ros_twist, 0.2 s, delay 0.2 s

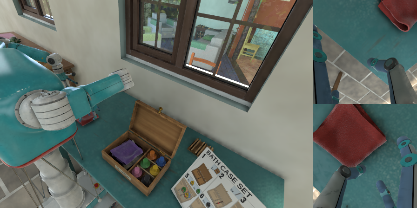R 316 59 81, 0 23 -97, 0 -97 -23, 33, tips 0 -7 123, 73 0 123, 0 39 123, -73 0 123. L 325 337 158, 0 -13 -99, 0 -99 13, 84, tips 0 15 123, 92 0 112, 0 -83 118, -96 0 108. Base. Camera -80 -699 811, 67 42 -61, 59 -80 10

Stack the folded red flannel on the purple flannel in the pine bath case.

right_twist: {linear: {x: 0.003, y: 0.034, z: -0.072}, angular: {x: 0.02, y: -0.01, z: -0.02}}
right_gripper: {position: 0.033}
right_thumb: {thumb_x: 0.000, thumb_y: 0.000, thumb_z: 0.000}
right_index: {index_x: 0.000, index_y: 0.000, index_z: 0.000}
right_middle: {middle_x: 0.000, middle_y: 0.000, middle_z: 0.000}
right_ring: {ring_x: 0.000, ring_y: 0.000, ring_z: 0.000}
left_twist: {linear: {x: 0.000, y: 0.000, z: 0.000}, angular: {x: 0.00, y: 0.00, z: 0.00}}
left_gripper: {position: 0.084}
left_thumb: {thumb_x: 0.000, thumb_y: 0.000, thumb_z: 0.000}
left_index: {index_x: 0.000, index_y: 0.000, index_z: 0.000}
left_middle: {middle_x: 0.000, middle_y: 0.000, middle_z: 0.000}
left_ring: {ring_x: 0.000, ring_y: 0.000, ring_z: 0.000}
cmd_vel: {linear: {x: 0.000, y: 0.000}, angular: {z: 0.00}}
